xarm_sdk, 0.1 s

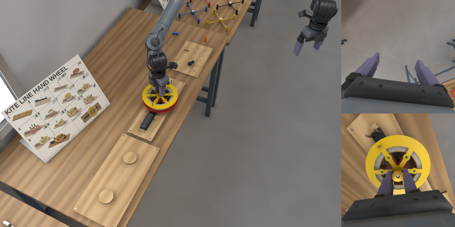R 291 -652 895, 0 1 -100, 92 39 1, 28. L 463 -18 1118, 0 0 -100, 0 100 0, 94. Base. Camera 1260 -938 2097, -55 20 -81, 34 94 0
right.set_servo_cartesian([291.2, -651.5, 894.9, 179.7, -0.2, 112.9])
right.set_gripper_position(257)
left.set_servo_cartesian([462.7, -18.0, 1118.4, -180.0, 0.0, 180.0])
left.set_gripper_position(850)
base.move(0.0, 0.0, 0.0)

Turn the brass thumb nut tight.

right.set_servo_cartesian([291.2, -651.6, 894.9, 179.7, -0.2, 84.8])
right.set_gripper_position(0)
left.set_servo_cartesian([462.9, -18.3, 1118.3, -180.0, 0.0, 180.0])
base.move(0.1, 0.1, 0.0)
